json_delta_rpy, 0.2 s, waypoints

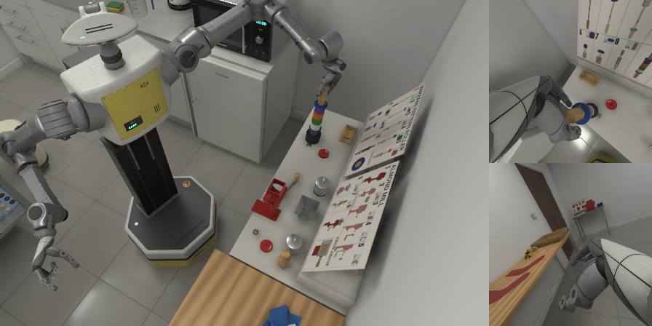R 309 -527 946, 85 17 -49, 24 -97 7, 48, tips 11 7 134, 16 95 136, 7 47 80, -11 44 71. L 483 646 1100, -4 -42 -90, -10 -90 43, 28, tips 14 -20 134, 16 -82 135, 7 -47 80, -11 -43 71. Base. Camera 983 -332 2064, -41 41 -81, 71 70 -1

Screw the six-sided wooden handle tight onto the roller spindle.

{"right": {"position": {"x": 0.1, "y": 0.0, "z": -0.1}, "rotation": {"roll": 0.1, "pitch": 0.0, "yaw": 0.0}, "thumb": {"thumb_x": 0.1, "thumb_y": -0.2, "thumb_z": 0.1}, "index": {"index_x": 0.2, "index_y": 0.0, "index_z": 0.0}, "middle": {"middle_x": 0.0, "middle_y": 0.0, "middle_z": 0.1}, "ring": {"ring_x": 0.0, "ring_y": -0.1, "ring_z": -0.2}}, "left": {"position": {"x": -1.3, "y": -0.2, "z": -0.4}, "rotation": {"roll": 0.4, "pitch": 0.3, "yaw": 23.0}, "thumb": {"thumb_x": -0.1, "thumb_y": -0.1, "thumb_z": 0.0}, "index": {"index_x": 0.0, "index_y": 0.2, "index_z": 0.0}, "middle": {"middle_x": 0.0, "middle_y": -0.1, "middle_z": 0.2}, "ring": {"ring_x": 0.0, "ring_y": 0.1, "ring_z": -0.6}}, "base": {"forward": -0.1, "left": -0.1, "turn_left": 0.0}}
